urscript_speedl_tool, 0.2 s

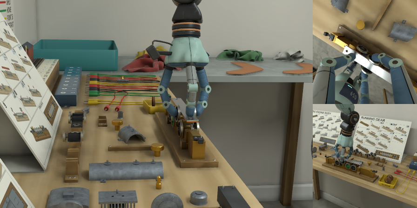R 70 227 911, 3 98 -21, -13 21 97, 45, tips 0 -34 146, 24 14 147, -26 14 147. Base. Camera 304, 1 23 97, 100 -3 0

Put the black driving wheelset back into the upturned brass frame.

speedl(in_tool([0.002, 0.006, 0.020, 0.00, 0.00, 0.00]), a=5)
rq_move(201)
set_thumb([0.000, 0.000, 0.000])
set_index([0.000, 0.000, 0.000])
set_middle([0.000, 0.000, 0.000])
set_base([0.000, 0.000, 0.00])
